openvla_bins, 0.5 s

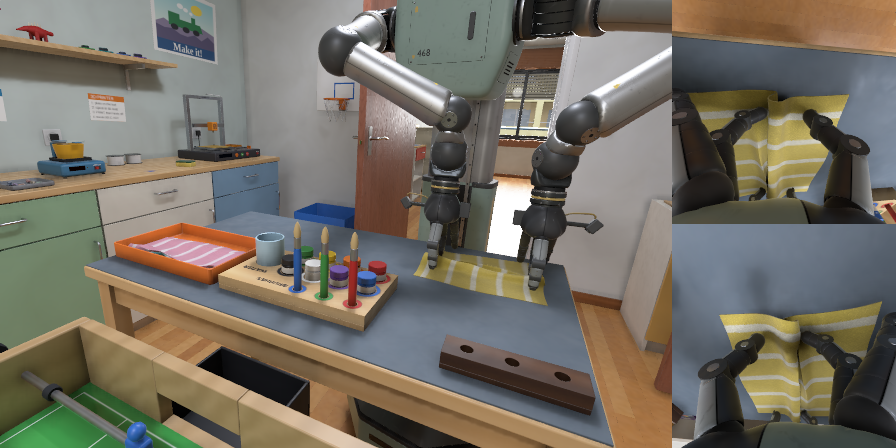R 227 76 801, -6 98 21, 46 -15 87, 42, tips 0 -32 145, 23 102 129, 0 28 146, -23 103 129. L 399 106 716, -6 98 21, -45 16 -88, 41, tips 0 32 145, 23 -101 130, 0 -27 146, -23 -99 132. Base. Camera 318, 2 -96 -29

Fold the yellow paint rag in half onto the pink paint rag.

128 127 128 129 128 128 110 128 128 128 128 128 128 128 130 128 128 128 128 128 127 128 129 128 128 108 128 128 128 128 128 128 128 126 128 128 128 128 128 128 128
